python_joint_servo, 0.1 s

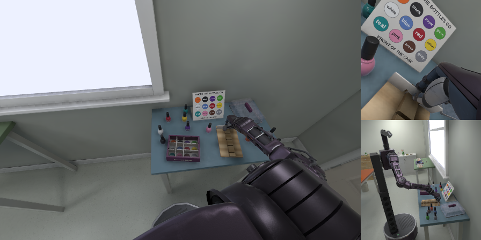R joints -9 49 -3 76 27 -32 36, 405 -500 37, 8 -4 -100, 87 -48 9, 0, tips 12 32 104, 20 43 106, 5 44 105, -8 34 54, -18 33 49. Torso joints 805. Base. Camera 116 -38 718, 54 -27 -80, -46 -89 0
arm.servo_j([-0.149, 0.859, -0.052, 1.325, 0.472, -0.565, 0.631])
arm.gripper.move(0.000)
arm.move_thumb(0.012, 0.032, 0.104)
arm.move_index(0.020, 0.043, 0.106)
arm.move_middle(0.005, 0.044, 0.105)
arm.move_ring(-0.008, 0.034, 0.054)
arm.move_little(-0.018, 0.033, 0.049)
torso.move(0.805)
base.move(0.000, 0.000, 0.000)

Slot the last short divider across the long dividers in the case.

arm.servo_j([-0.157, 0.864, -0.045, 1.339, 0.472, -0.573, 0.635])
arm.move_thumb(0.015, 0.052, 0.097)
arm.move_index(0.018, 0.036, 0.102)
arm.move_middle(0.004, 0.036, 0.102)
arm.move_ring(-0.008, 0.034, 0.052)
arm.move_little(-0.017, 0.033, 0.047)
